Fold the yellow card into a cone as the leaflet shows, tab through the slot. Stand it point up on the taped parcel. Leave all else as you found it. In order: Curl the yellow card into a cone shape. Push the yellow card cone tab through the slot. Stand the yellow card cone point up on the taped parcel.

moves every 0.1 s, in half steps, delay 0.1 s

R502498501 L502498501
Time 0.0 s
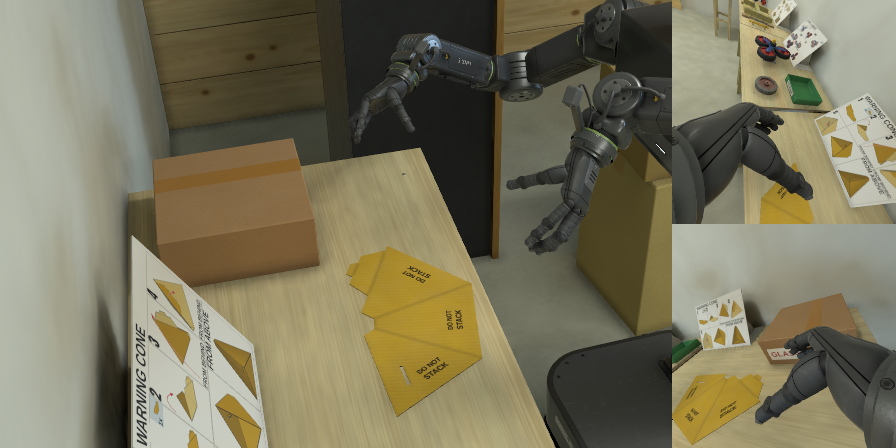C537 R504746653509548413401499489081t513490603i518589604m503590605r489590602l476588586e579763728 L549706527413550503485468593081t513510603i518411604m503411605r489410602l476412586e652672519

R502494501 L502494501
R502484501e498486499 L502484501e497484501
R502468501e500470500 L503470499e498470499
R502452501e498454499 L503452499e500454500
R503440499e496446500 L504440500e501446503
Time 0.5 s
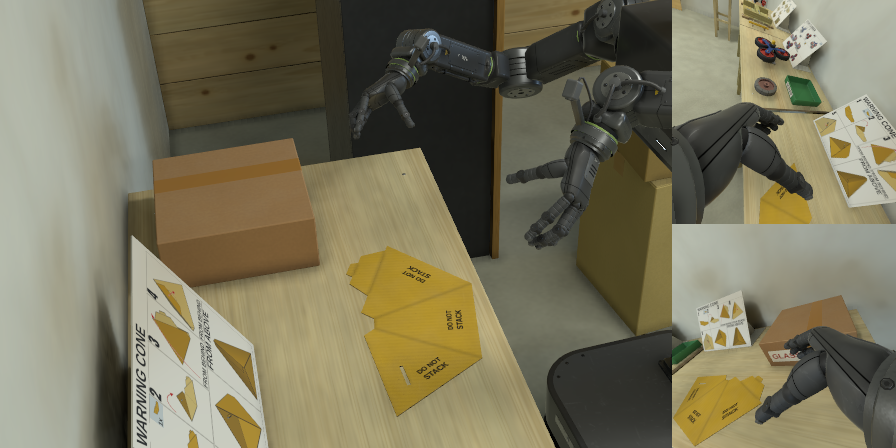C537 R504741653509548413401499489081t513490603i518589604m503590605r489590602l476588586e579759728 L549701527413550503485468593081t513510603i518411604m503411605r489410602l476412586e652668519

R503438499e496444500 L503436502e501444503
R502442501e497446498 L502442501e499446502
R502448501e498448499 L502448501e497448501
R502450501e501450498 L502450501e497450501
R502448501e498450499 L502448501e497448501
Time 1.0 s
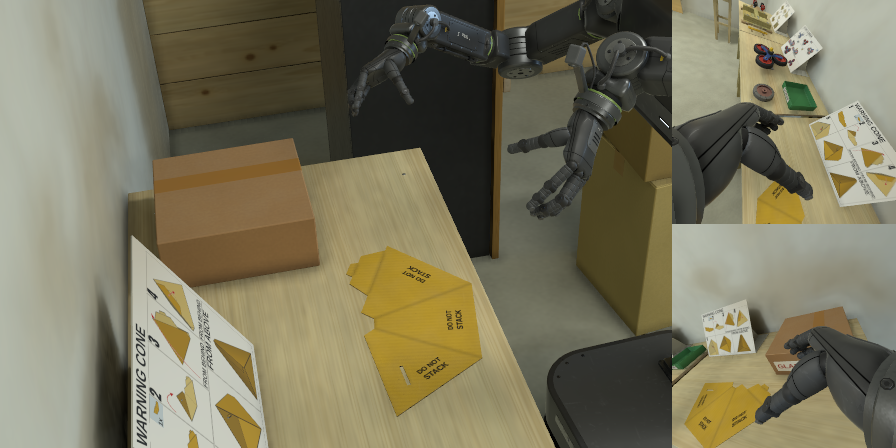C537 R504729653509548413401499489081t513490603i518589604m503590605r489590602l476588586e578747728 L549689527413550503485468593081t513510603i518411604m503411605r489410602l476412586e652657519

R502448501e498450499 L502448501e497450501
R502448501e498450499 L502450501e497450501
R502450501e500452500 L504450500e498450499
R502450501e501450498 L504450500e498450499
R503456499e504452498 L503456499e497450498
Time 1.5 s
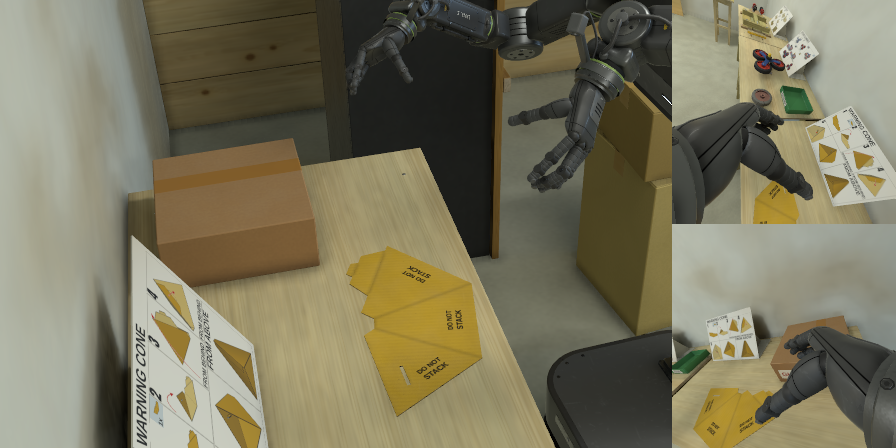C537 R504718653509548413401499489081t513490603i518589604m503590605r489590602l476588586e578736728 L549678527413550503485468593081t513510603i518411604m503411605r489410602l476412586e652646519

R504470500e506464499 L502468501e495460497
Le496476500
R502494501
hold
hold
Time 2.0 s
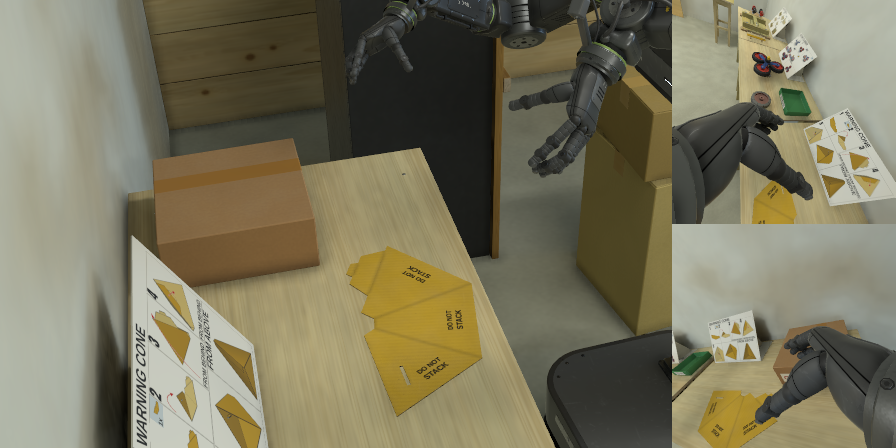C537 R504714653509548413401499489081t513490603i518589604m503590605r489590602l476588586e579732728 L549674527413550503485468593081t513510603i518411604m503411605r489410602l476412586e652641519

hold
hold
B501505499
B503516497
B506530495
B508542494
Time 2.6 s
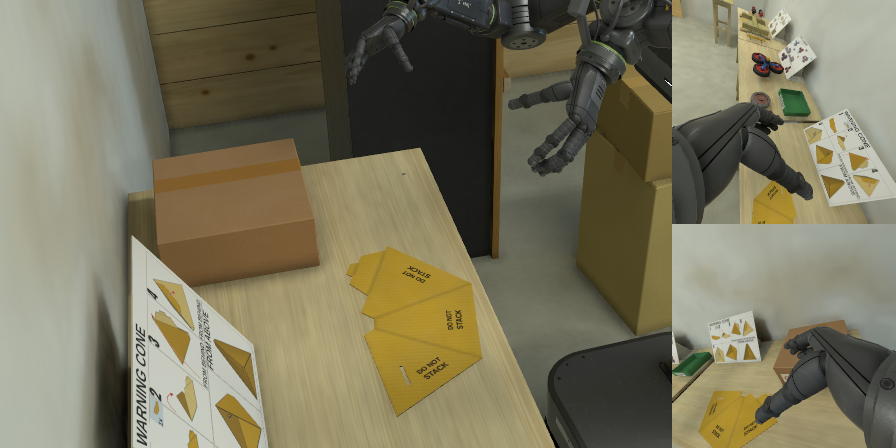C537 R504714651509548413401499490081t513490603i518589604m503590605r489590602l476588586e580732722 L549673525413550503485468594081t513510603i518411604m503411605r489410602l476412586e651641513

B510551492
B511557491
B512560490
B512560490
B512556491
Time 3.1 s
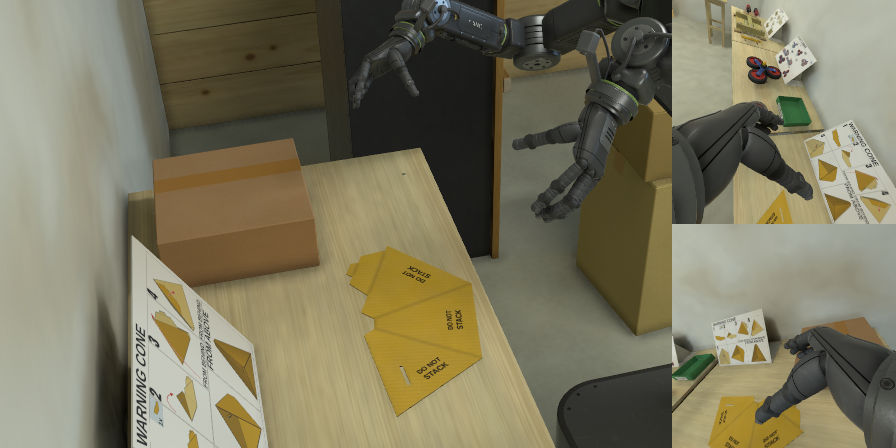C537 R505714625506548413400499493081t513490603i518589604m503590605r489590602l476588586e583732695 L546674497414550506488468594081t513510603i518411604m503411605r489410602l476412586e648641483

B510549492
L502498504 B508540494
B505528496
B502514498
hold
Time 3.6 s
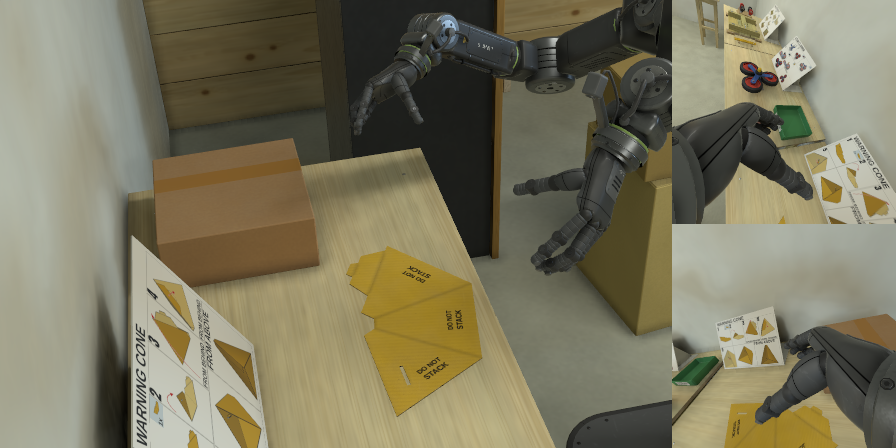C537 R505714606504549413400499495081t513490603i518589604m503590605r489590602l476588586e585732677 L543674477414550509490467594081t513510603i518411604m503411605r489410602l476412586e645640464

hold
hold
hold
hold
hold
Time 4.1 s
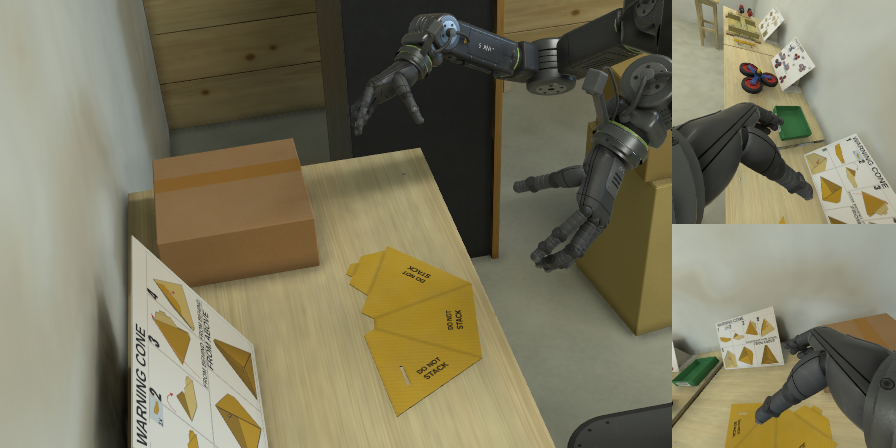C537 R506714607504548412400499495081t513490603i518589604m503590605r489590602l476588586e585732677 L543674479414550508490468594081t513510603i518411604m503411605r489410602l476412586e645641464

hold
hold
hold
hold
hold
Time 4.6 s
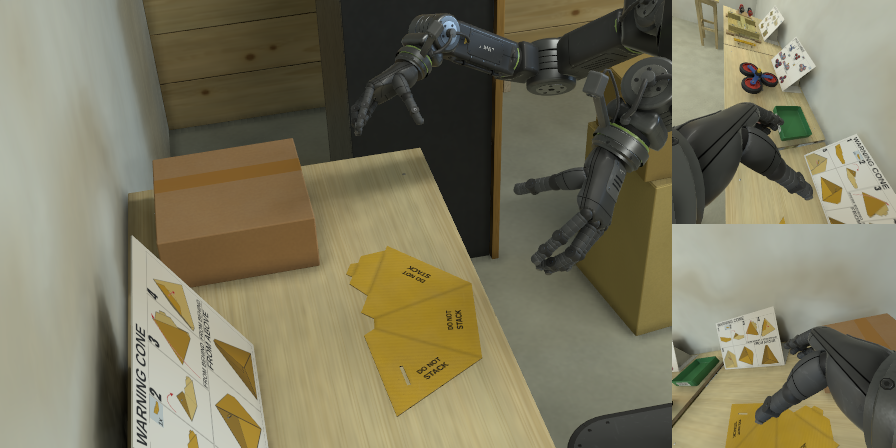C537 R506714607504548412400499495081t513490603i518589604m503590605r489590602l476588586e585732677 L543674478414550508490468594081t513510603i518411604m503411605r489410602l476412586e645641464

E496500
E477499
E450498
E428497
E426497
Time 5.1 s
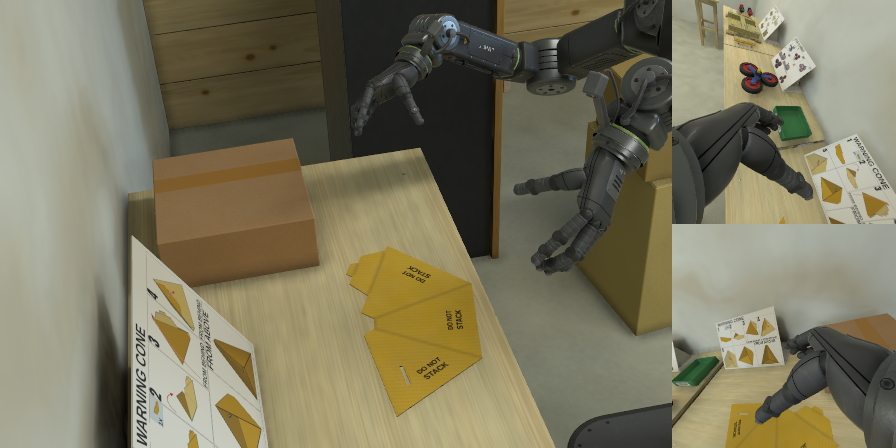C537 R506714607504548412400499495081t513490603i518589604m503590605r489590602l476588586e585732677 L543674478414550508490468594081t513510603i518411604m503411605r489410602l476412586e645641464

E447498
hold
hold
hold
hold
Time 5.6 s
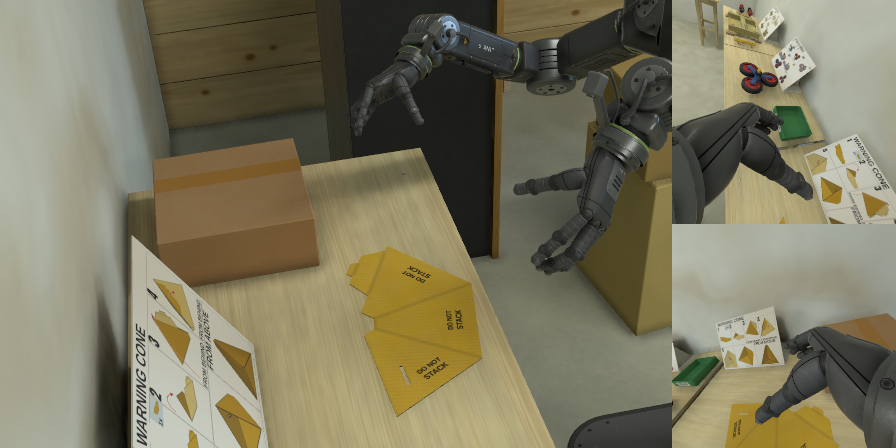C537 R506714607504548412400499495081t513490603i518589604m503590605r489590602l476588586e585732677 L543674478414550508490468594081t513510603i518411604m503411605r489410602l476412586e645641464

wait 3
L503504496498502500500
L502514488494508497500
L500534474487516492500e506540475
L499560461478528486500e509568461
L500592455471540481500e510596453
L499622459461552477500e513622449
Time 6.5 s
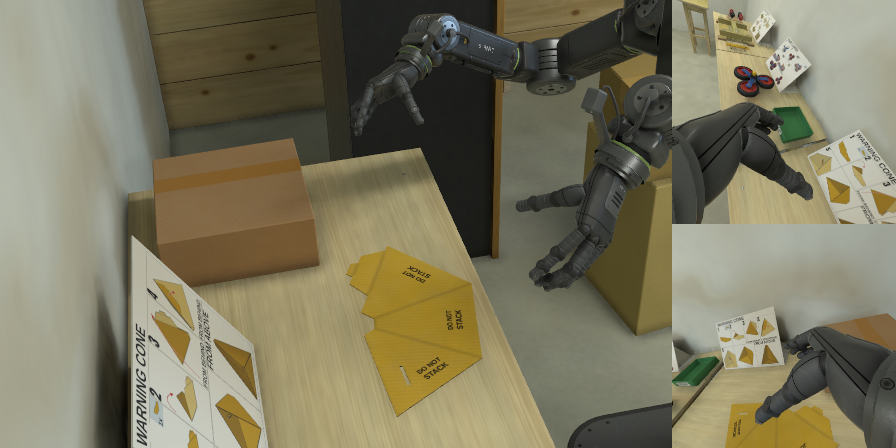C537 R506714607504548412400499495081t513490603i518589604m503590605r489590602l476588586e585732677 L543681474418556514500476597081t513510603i518411604m503411605r489410602l476412586e647651458

L500650478454562474500e508648453
L499672506446574474500e504674462
Re500500500 L498686544439584477500e500690478
L495688586434592483500e492696497
L497678625431594490500e484700520
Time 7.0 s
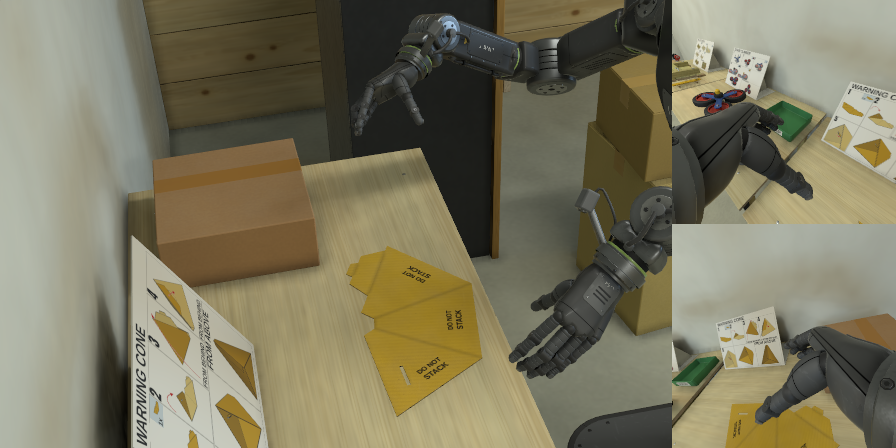C537 R506714607504548413400499495081t513490603i518589604m503590605r489590602l476588586e585732677 L542717474442577525549509587081t513510603i518411604m503410605r489410602l476412586e648688451

L494652661429596500500e475694540
L494622686429594510500e468680557
L495588692434588519500e466658567
L498554686443576527500e467632571
L502528665452562528500e470604568
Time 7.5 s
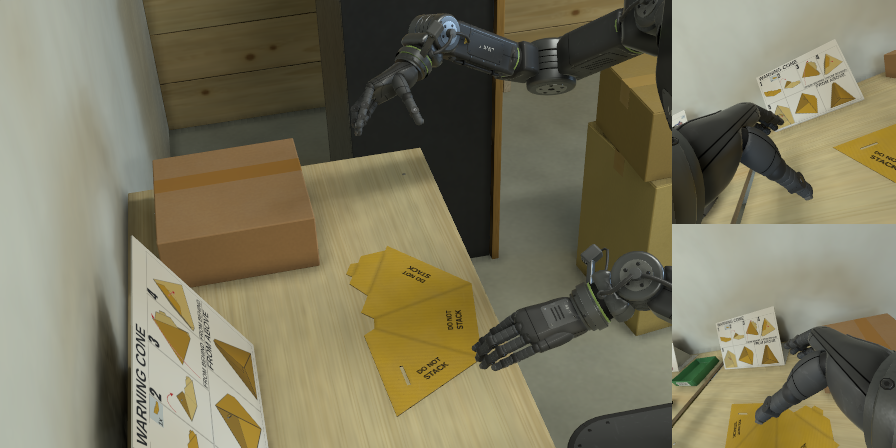C537 R506714607504548413400499495081t513490603i518589604m503590605r489590602l476588586e585732677 L541747509454587515588542522081t513510603i518411604m503410605r489410602l476412586e642725463

L505508633463548528500e476576559
L506500594474534522500e483550542
L505496554485520514500
hold
hold
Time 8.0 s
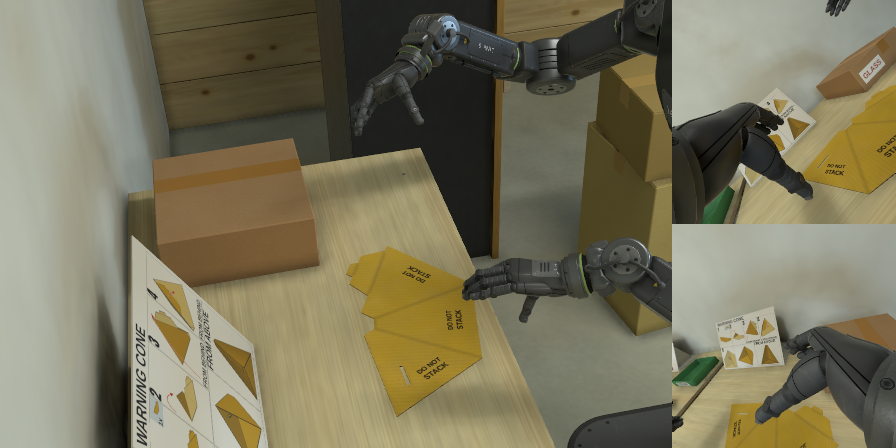C537 R506714607504548412400499495081t513490603i518589604m503590605r489590602l476588586e585732677 L541748532444582510581557485081t513510603i518411604m503410605r489410602l476412586e638736471

hold
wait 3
L504498499
hold
hold
hold
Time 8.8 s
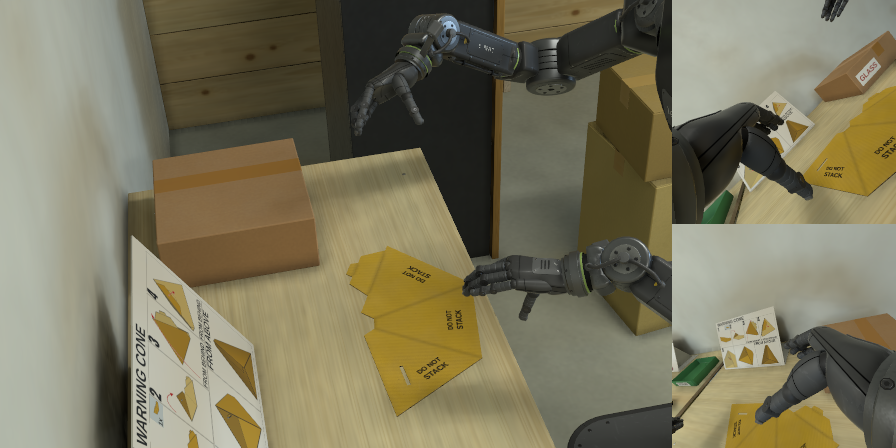C537 R506714607504548412400499495081t513490603i518589604m503590605r489590602l476588586e585732677 L542748532443582511580558485081t513510603i518411604m503410605r489410602l476412586e639736471

hold
R503494492494498499500
R509484473483496493500e493498495
R516470444464492484500e487496492
R527452415444488470500e480494488
R534434394425484455500e475494481
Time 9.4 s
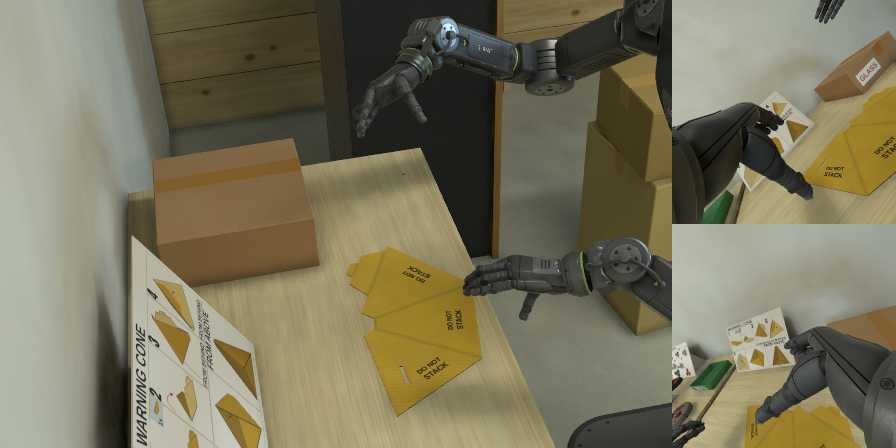C537 R508709599511531406401506490081t513490603i518589604m503590605r489590602l476588586e583731676 L542748532443582511580558485081t513510603i518411604m503410605r489410602l476412586e639736471

R538418383406482433500e467490478
R537412383394478411500e462486473
R527414391386476385500e458484470
R508426404384476358500e455478468
R488450417385476334500e451470467
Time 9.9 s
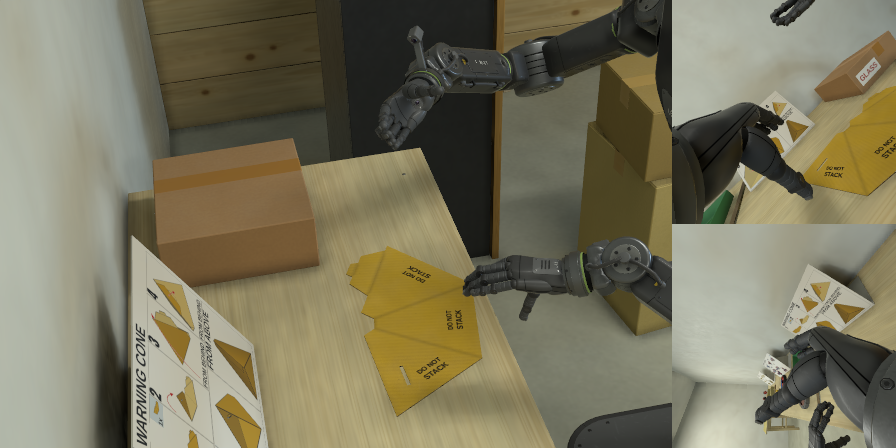C537 R514688574515445418427549453081t513490603i518589604m503590605r489590602l476588586e575728671 L542748532443582511580558485081t513510603i518411604m503410605r489410602l476412586e639736471

R468484427390478315500
R456528438400482302500
R459574444411490298500e447442477
R475614455423500300500e450432483
R499640469435514310500e451422488
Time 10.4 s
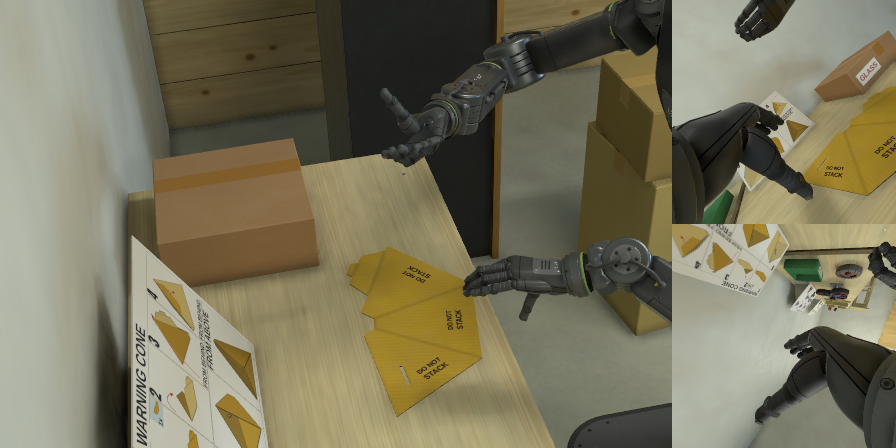C537 R503695562420448469513536407081t513490603i518589604m503590605r489590602l476588586e564719664 L542748532443582511580558485081t513510603i518411604m503410605r489410602l476412586e639736471

R522650490447526324500e459424491
R541650511460538343500e465426492
R553642532471550361500e472430497
R561628549480558379500e476434496
R560610561489562401500e481442493
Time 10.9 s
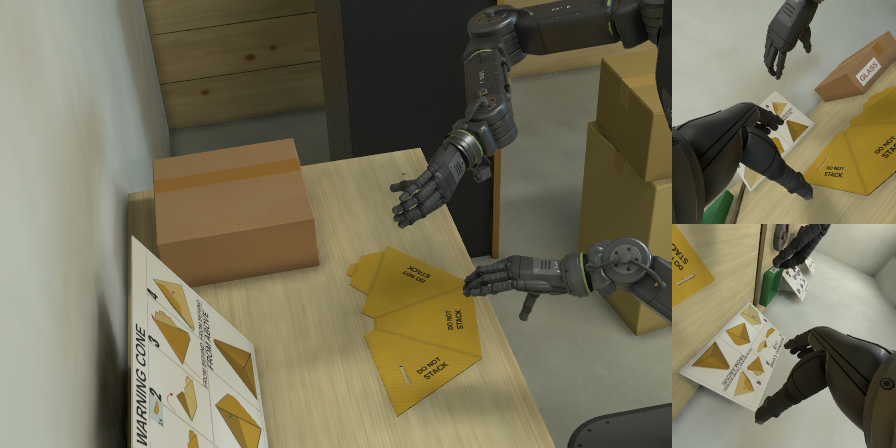C537 R510731565414551498496490401081t513490603i518589604m503590605r489590602l476588586e557704663 L542748532443582511580558485081t513510603i518411604m503410605r489410602l476412586e639736471

R558588565496560420500e486450498
R549566559500552441500e490460498
R539544547503542458500e491470492
R525526531502528474500e494482497
R514510515e497492495
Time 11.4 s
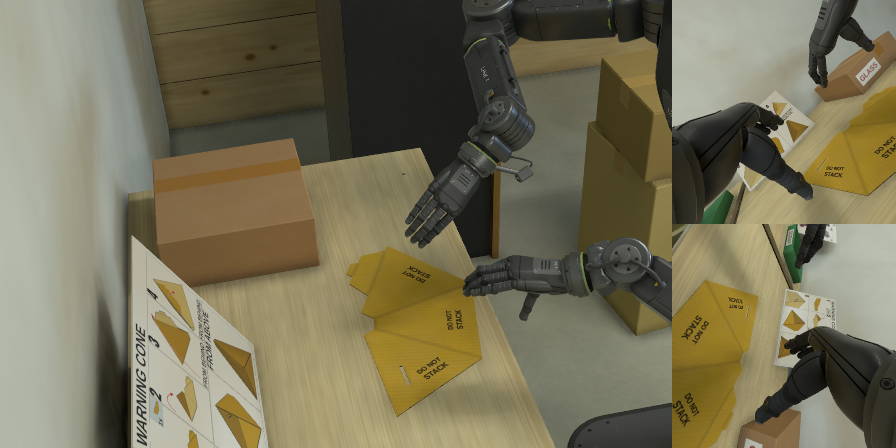C537 R521746578448582524457499410081t513490603i518589604m503590605r489590602l476588586e555696663 L542748532443582511580558485081t513510603i518411604m503410605r489410602l476412586e639736471

R505502505e498496498
hold
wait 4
R502498500
R504496501
hold
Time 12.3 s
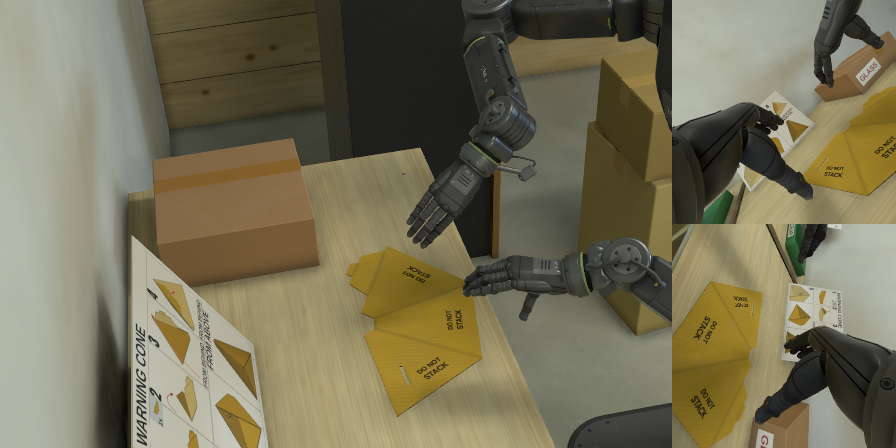C537 R522747578450583525455500410081t513490603i518589604m503590605r489590602l476588586e555696663 L542748532443582511580558485081t513510603i518411604m503410605r489410602l476412586e639736471

hold
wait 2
Ri499500500m500496500r500499500
Ri498500500m500476497r500485501l500495502
Ri496500500m501455480r500459492l502472506
Ri496500500m501454466r502447467l506450491
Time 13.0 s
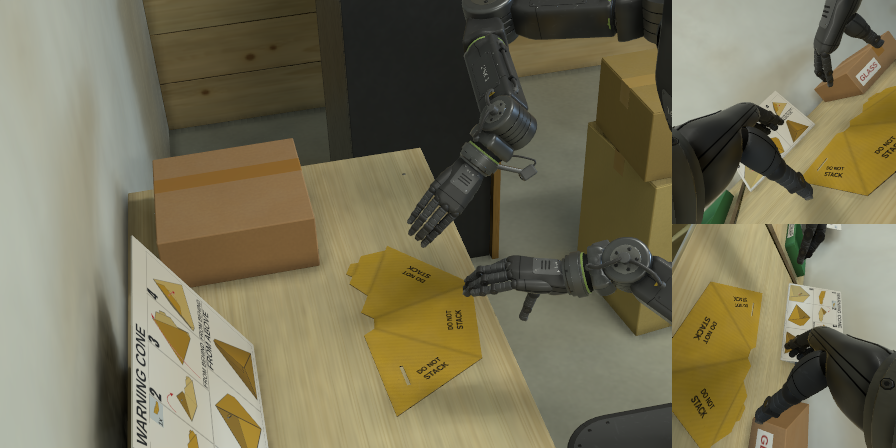C537 R522747578450583525455500410075t513490603i516589604m504566602r489573603l477580589e555696663 L542748532443582511580558485081t513510603i518411604m503410605r489410602l476412586e639736471

Rm501471462r502459457l506451467
Rr502483465l502472462
Rl501493474
Rm501499496r501499494l501501489
R500502500r500500496 L502500502500498500500t500498501i500502501m500502500r500502500l500501501
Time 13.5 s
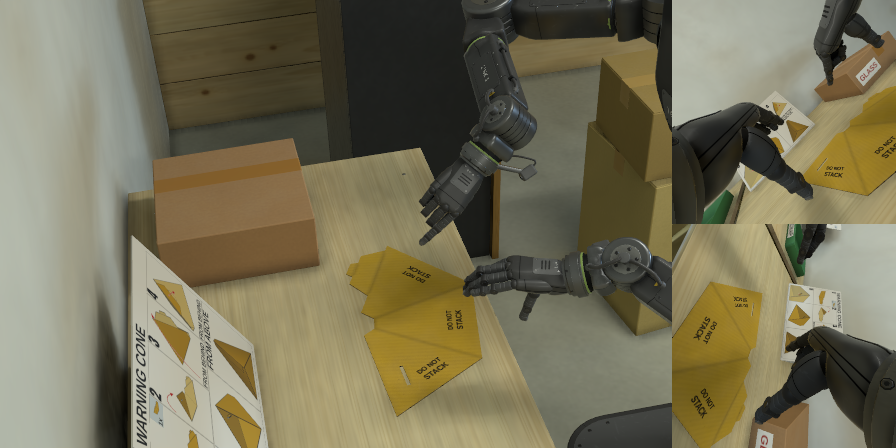C537 R522747578450583525455500410060t513489603i513588604m505537564r492533559l482532553e555696663 L542748532443582511580558485081t513510603i518411604m503410605r489410602l476412586e639736471

R483518495502492502500m500500499 L508508503513488498500t500493501i500507501m500508500r500508500l500505503
R462538487501482504500r500501498 L515516509525478496500t500489501i500512501m500512500r500512500l500509504
R442558482503474507500 L520524512538468494500t500488500i500512500m500512500r500512500l500509504
R433568476501470508500 L524526514543462495500t500488500i500511500m500512500r500512500l501508503
R425576475500466510500 L526530515548458494500t500488500i500511500m500512500r500512500l500509502
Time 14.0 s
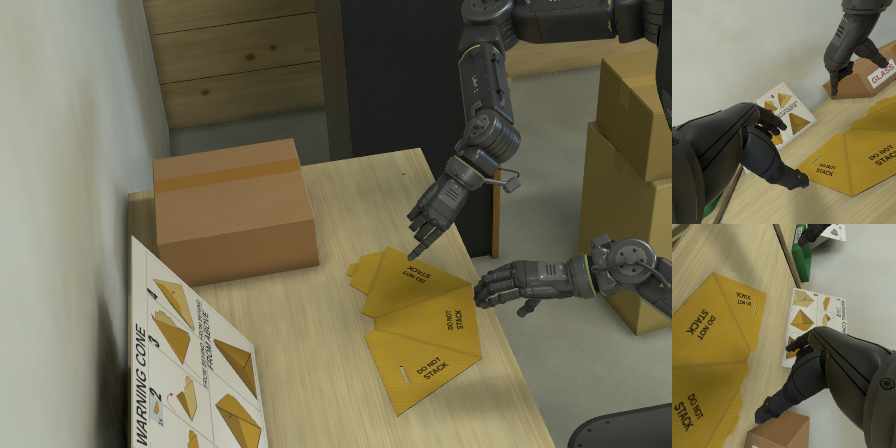C537 R513755575445581519467500406060t513489603i513588604m505537563r492534556l482532551e555699660 L544752534444581517583556510059t513497604i518425605m503424605r490424602l477422590e645744480

R423578475500466510500 L526532515550456494500t500497500i500503500m500505500r500506500
R423578475500464510500e488520451 L528534515552454493500t500490500i500504500r500505500l500507501
R423576475500466510500 L530536515554452493500t500499500m500502500r500501500l500502500
R429570476500468510500 L532536516556450493500t500496500i500505500m500505500r500504500l500504500e557534615
R437562477501472508500 L529538517556450493500t500498500i500504500
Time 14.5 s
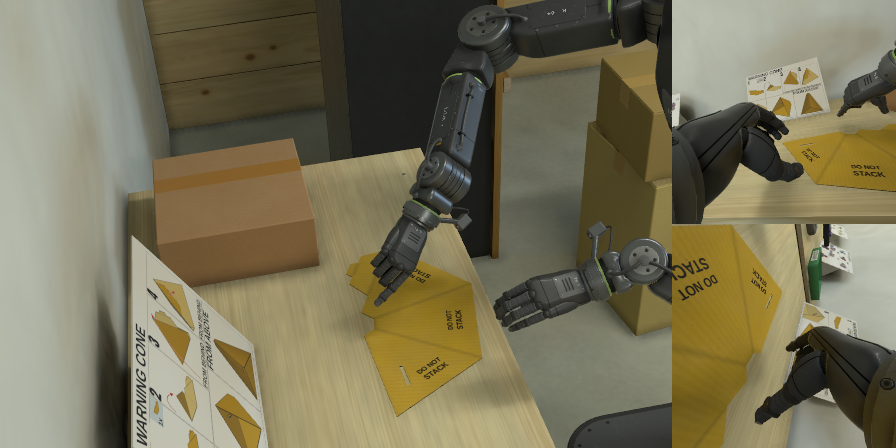C537 R496772569436577505492500400060t513489603i513588604m505537563r492534556l482532551e552704650 L550759537440574529573538557043t513488605i518433605m503432605r490433602l477431592e658755503

R458540485501480506500 L529538517556450491500t500490499i500505500m500502500
R479518492 L531538518558450492500t500499500i500501500m500501500e535508589
L531536518556450493500t500501500m500501500e519502552
L531536520556450493500t500503500e505500519
L529536517554452493500e497502508
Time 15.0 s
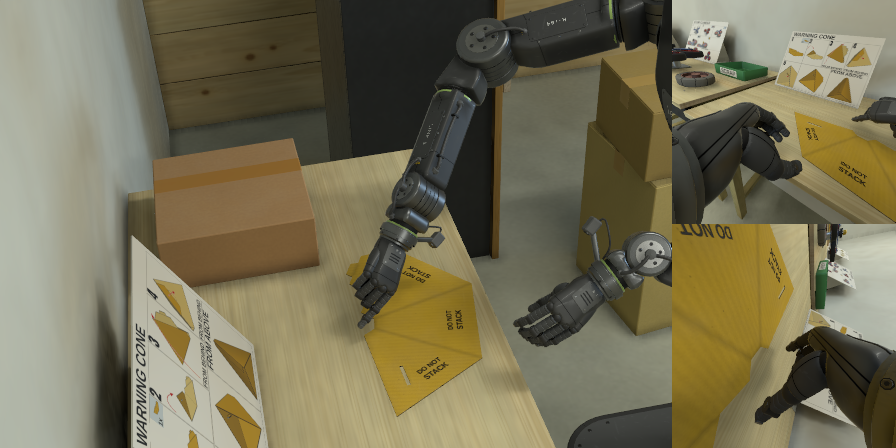C537 R490778567434575500501500400060t513489603i513588604m505537563r492534556l482532551e551705644 L556767542431564534546501589037t513485604i518436605m503435605r490435602l477433592e666757519

L528534515554454493500e504502523
L528534515552456493500e515500545
L528532517548458492500
L526528517544462493500
L522526514539466495500
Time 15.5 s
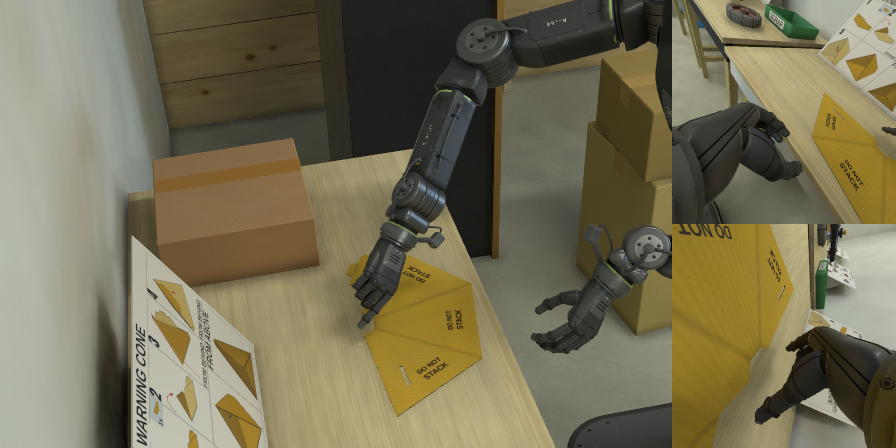C537 R490778567434575500501500400060t513489603i513588604m505537563r492534556l482532551e551705644 L562774545423554533514464592037t513485604i518435605m503436605r490435602l477433592e669756529

L515518509529476497500
hold
L504502501504496499500
hold
hold
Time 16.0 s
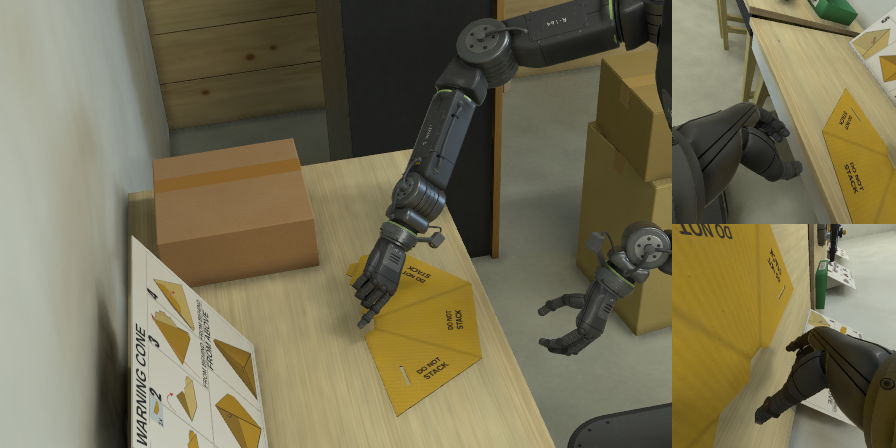C537 R490778567434575500501500400060t513489603i513588604m505537563r492534556l482532551e551705644 L563777546420552531503452588037t513485604i518435605m503436605r490435602l477433592e671756534

R500518500 L500508502t500503500i500498500m500498500r500498500l500498500
R496536497 L497516506t500506500i500495500m500495500r500495500l501496500
R498542498 L494526509m500495500
R498530500 L494528509l500497500
R502520500 L494530511l500498500e490504498
R508512499 L496530510
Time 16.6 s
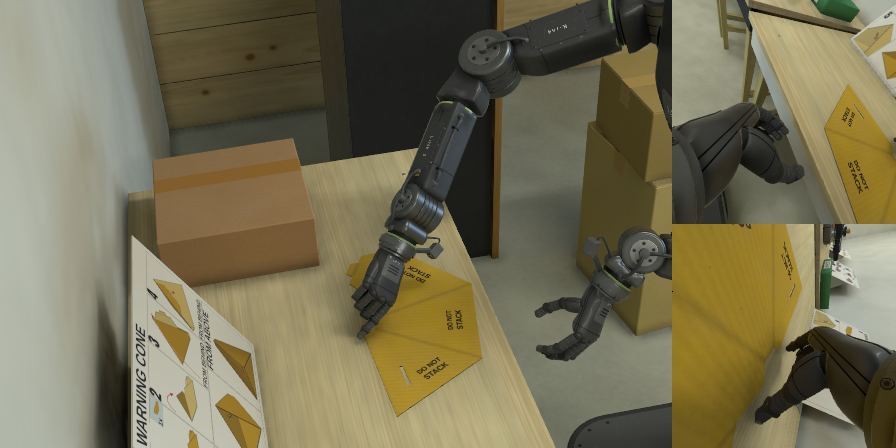C537 R489784567434575500501500400060t513489603i513588604m505537563r492534556l482532551e553710641 L562781548420552531504452588048t513491604i518431606m503431605r490430602l477429592e670756535

R529508499500494500500 L494528509
R551502501500486500500 L495526507
R567500501500480500500 L497516506
R571500502500478500500i501502499
R567500499500478500500
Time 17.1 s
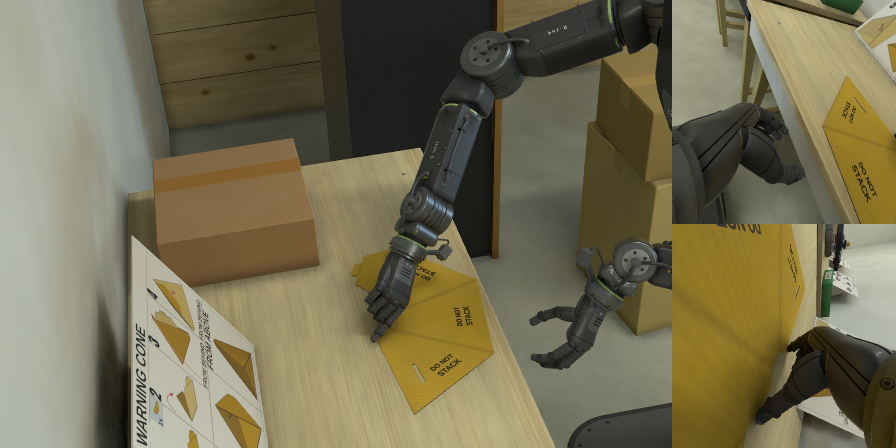C537 R497785566434575494509500400060t512489603i512588604m505537563r492534556l482532551e554711647 L560787549420552531504452588048t513491604i518431605m503431605r490430602l477428592e668756535

R559498498500478500500 L502500500
R539488499t502500500i501503499
R524480502500496498500i501504499
R534482516499514494500t501500500
R562490531500532490500i500502499
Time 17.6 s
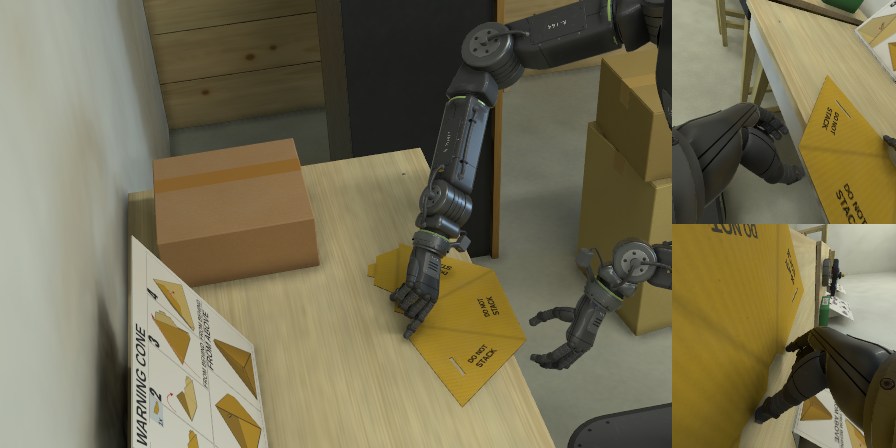C537 R507783566435575488519500402060t513490603i513588604m505537563r492534556l482532551e555710653 L560787549420552531504452588048t513491604i518431605m503431605r490430602l477428592e668756535

R588496546500546488500t499500500
R599496552500554488500e556558562
R597496551500556488500
R587498548498552487500
R559506533499536492500
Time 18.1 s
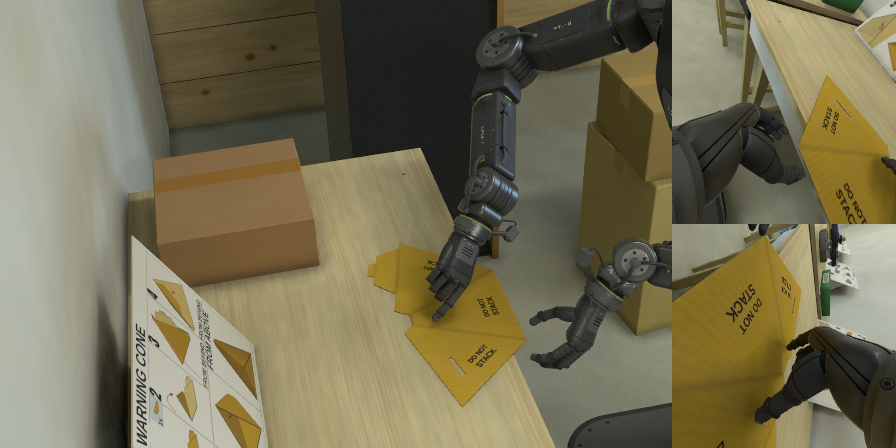C537 R526783577443581509484500401061t513489603i513589603m505537563r492534556l482532551e566721665 L561787550420552531504452588048t513491604i518431605m503431605r490430602l477428592e668756535

R530514515
R510518504
R502514498
R502508498
hold
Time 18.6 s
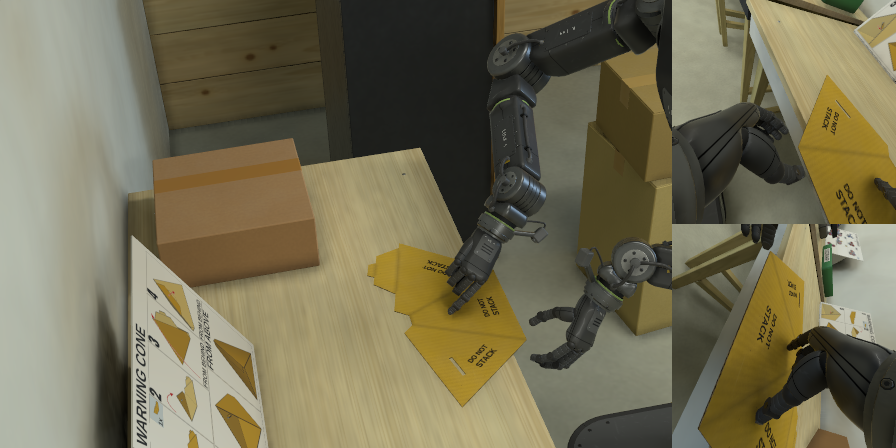C537 R531785580446583515472500404061t511489603i512590603m505537563r492534556l482532551e569724666 L561787549420552531504452588048t513491604i518431605m503431605r490430602l477428592e668756535

Rt502500500i501499500
hold
Rt503501501i502499501
Rt504501501
hold
Ri502499500
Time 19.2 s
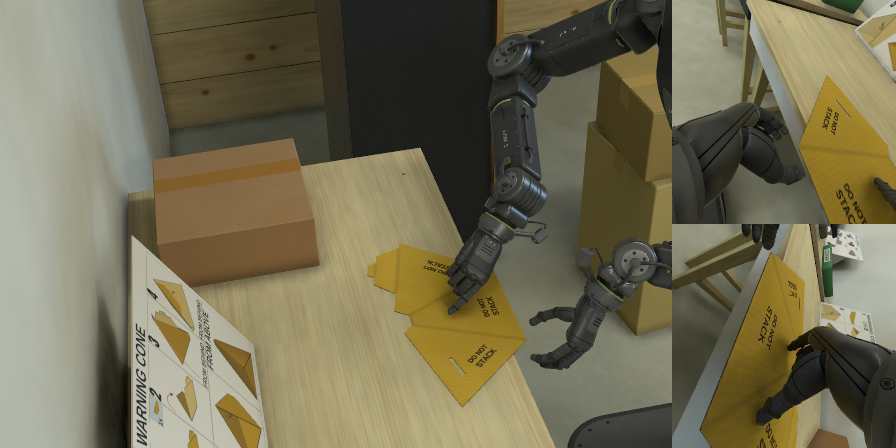C537 R531785580446583515472500404061t511489603i512589604m505537563r492534556l482532551e569724666 L561787550420552531504452588048t513491604i518431605m503431605r490430602l477428592e668756535

L489498506
R500506500t505501500i503498500 L475498516
Rt505502501 L464498520e459512513
Rt505502501i503496502 L464498518e457514503
Ri503494502 L474498512490498500500e459512493
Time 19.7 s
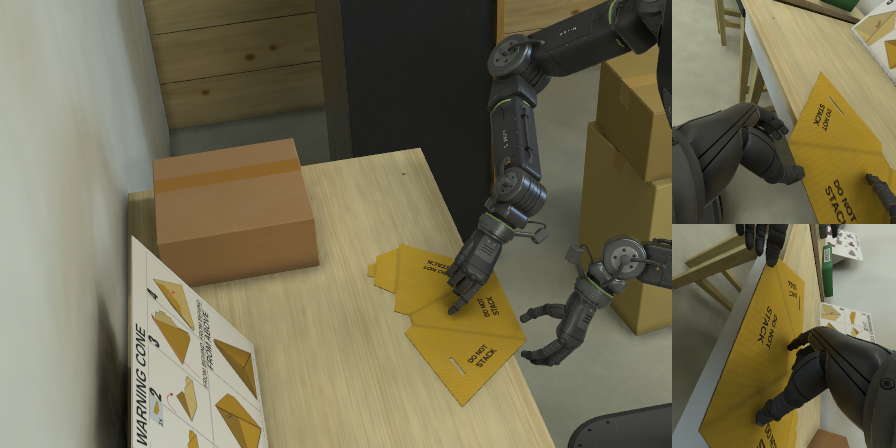C537 R531785580446583515472500404062t511489603i512590603m505537563r492534556l482532551e569724666 L555787552420552531504452588048t513491604i518431605m503431605r490430602l477428592e663758537

Ri503492503 L486494508476496500500e468508498
Rt505502501i503491503 L495490503469496501500e476506500
Rt505503501i503489503 L498490502473498501500e480504497
Ri503488503 L500492502480500501500e485504493
Rt506504501i504487503 L500494502484500499500
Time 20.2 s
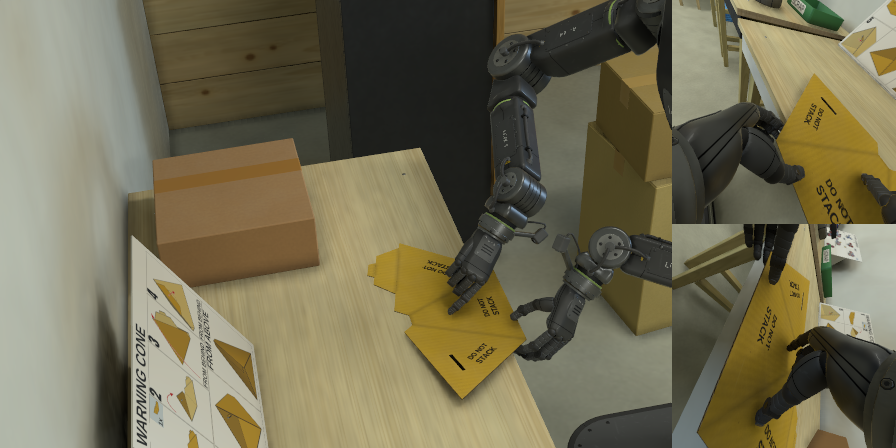C537 R531785580446583515473499404062t512488603i512588604m505537563r492534556l482532551e569724666 L553785553420556520502469595049t513491604i517430605m503431605r490430602l477428592e657759536

L500494498482504501500
Ri504488503 L499492496477510504500
L497490493473514505500i501501500
Rt505505501 L495490493469512505500
L494490497467508504500
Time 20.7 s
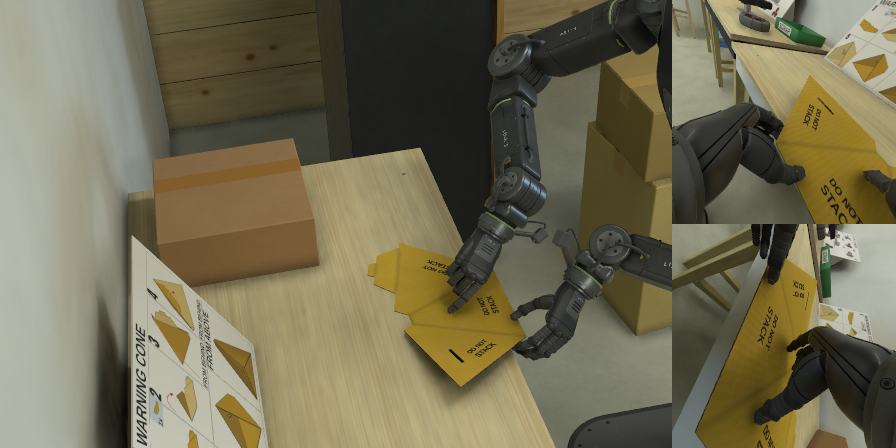C537 R531785580445583514472499404061t513488603i512587604m505537563r492534556l482532551e569724666 L553784552419557515508486599049t514492604i517430605m503431605r490430602l477428592e656760534

L494490499464504506500i502500500
Rt505504501i505488503 L492490501462506506500t497498501e494500513
L487490502462508508500i503501500e496500511
Ri506488503 L487492502464512506500t496497500
R502510502i506489503 L487492504471514505500t498497500i501502500m500501500r500502500l500503500
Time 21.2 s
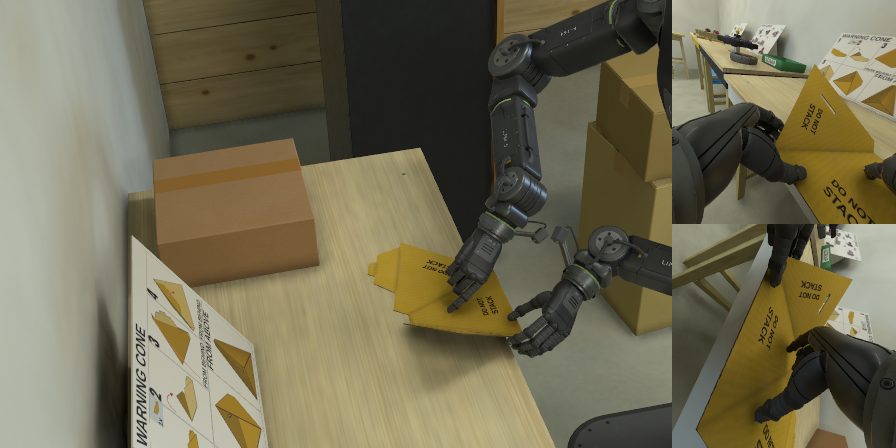C537 R531785580446583515472499404059t513490603i512586604m505537563r492534556l482532551e569724666 L551782552417556504514513598049t513492605i518429605m503431605r490430602l477428592e655760535

Rt504503500 L489494502475516504500t500491499i500505500m500503500r500505500l500506500
L489494502477516502500t501485498i499508499m500504499
Rt505503500 L489494504477518502500t500502500i500501500m500499500r500498500l500497500
L489494504477518502500t500507500
Rt504503501 L489494504477520502500i501496501l500496500e484502463
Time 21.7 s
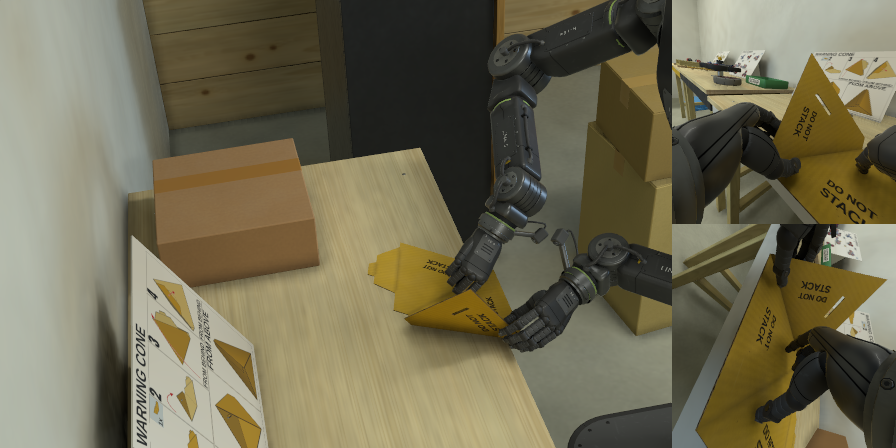C537 R531785580446583515472499404059t513490602i513585605m505537563r492534556l482532551e569724666 L549781553417555504525531592043t513487605i517431605m503432605r490431602l477429592e653760530

Rt505504501 L487494504477520502500i501498500e481502458
L487494504475522502500i501499500
Rt505503500 L485494504475522502500
Rt504503500 L485494506474522500500i501501500
Rt503503500 L485494506474522500500
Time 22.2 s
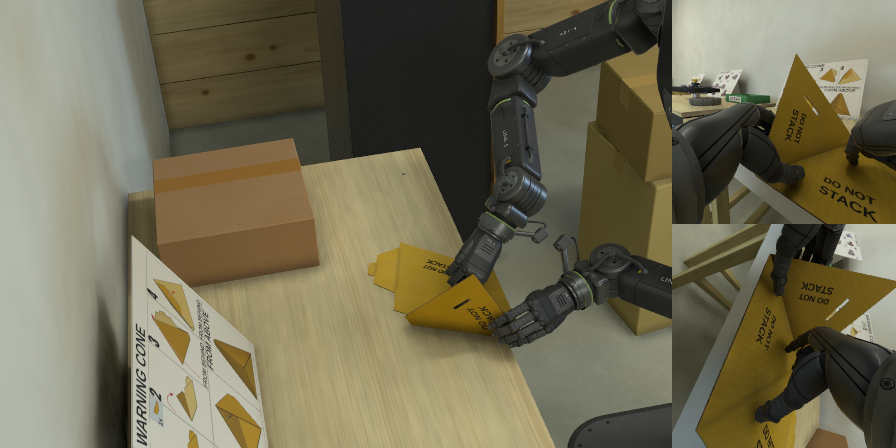C537 R531785580446583515472499404058t513490602i513585605m505537563r492534556l482532551e569724666 L546779554417555507538547580049t513491604i518429605m503431605r490430602l477428592e649761522

L482492509472526499500
L476492512470528497500i500501500
L471494515469532493500i500502500
L467494517469532489500e477498478
L475504514478526488500
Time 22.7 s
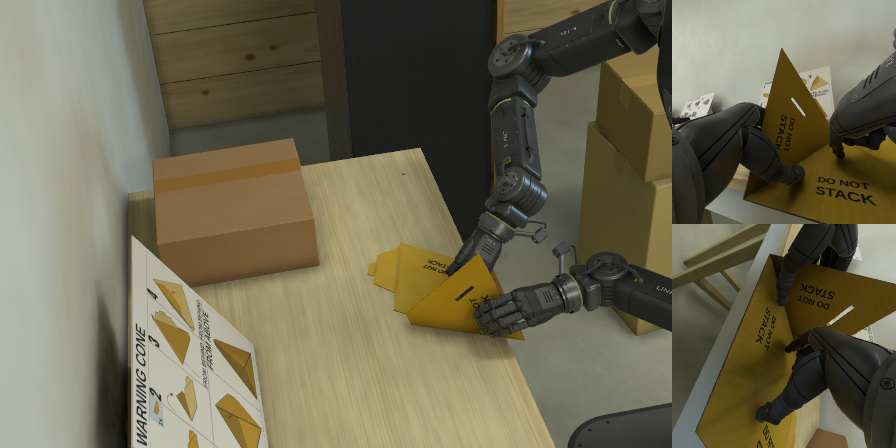C537 R531785580446583515472499404057t513491602i513585605m505537563r492534556l482532551e569724666 L540778557421560511555561557048t513491604i518430605m503431605r490430602l477428592e645760515

L486514508487514494500
L498522502494506497500
L500524500
L498520500i500499500
L496516499t496506501
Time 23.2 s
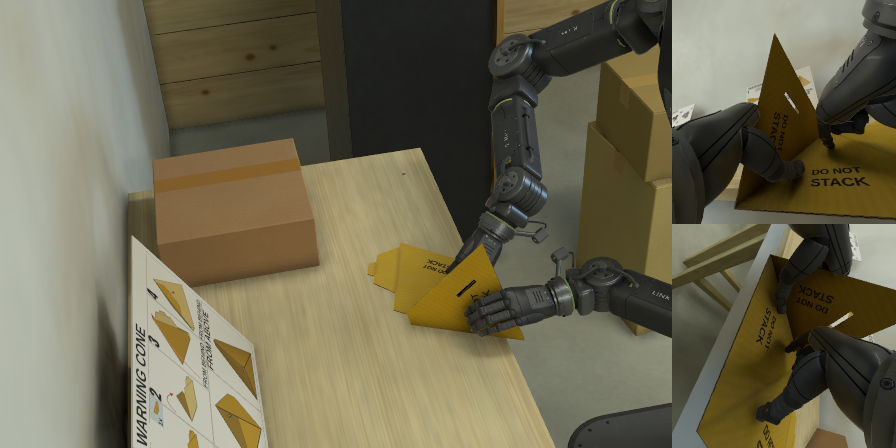C537 R531785580445582515472499404057t512491602i513584605m505537563r492534556l482532551e569724666 L539781558424563513560562550041t516485604i518431605m503431605r490430602l477428592e644760514

Lt495509501
Lt494511501
Lt493513500
Lt492515500
Lt491516500
Lt490517500
Lt490519499
Lt489520499
Lt488521498
Lt488522498
Lt487523498
Lt487524497
Lt486524497
hold
Lt486524496
